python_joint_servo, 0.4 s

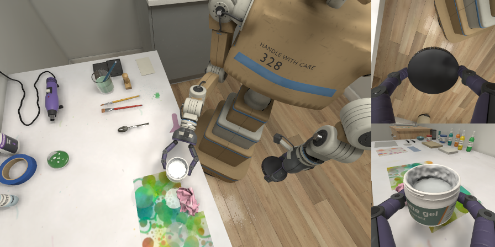R joints -5 -10 5 111 -16 -33 84, 510 -200 96, 93 19 -30, 20 -98 1, 71, tips 0 -46 146, 0 41 146. L joints 105 9 -97 95 -84 13 157, 374 100 164, 0 0 -100, -94 34 0, 76, tips 0 47 146, 0 -45 146. Torso joints 465. Camera 643 -161 718, -44 -13 -89, -43 90 9
right.servo_j([-0.080, -0.177, 0.082, 1.937, -0.284, -0.579, 1.466])
right.gripper.move(0.071)
right.move_thumb(0.000, -0.046, 0.146)
right.move_index(0.000, 0.041, 0.146)
left.servo_j([1.839, 0.150, -1.689, 1.666, -1.461, 0.225, 2.738])
left.gripper.move(0.076)
left.move_thumb(0.000, 0.047, 0.146)
left.move_index(0.000, -0.045, 0.146)
torso.move(0.465)

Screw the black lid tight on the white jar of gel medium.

right.servo_j([-0.198, -0.156, -0.166, 1.975, -0.263, -0.536, 1.433])
right.gripper.move(0.056)
right.move_thumb(0.000, -0.011, 0.138)
right.move_index(0.000, -0.008, 0.129)
left.servo_j([1.838, 0.150, -1.689, 1.665, -1.460, 0.224, 2.738])
left.gripper.move(0.061)
left.move_thumb(0.000, 0.014, 0.139)
left.move_index(0.000, 0.004, 0.132)
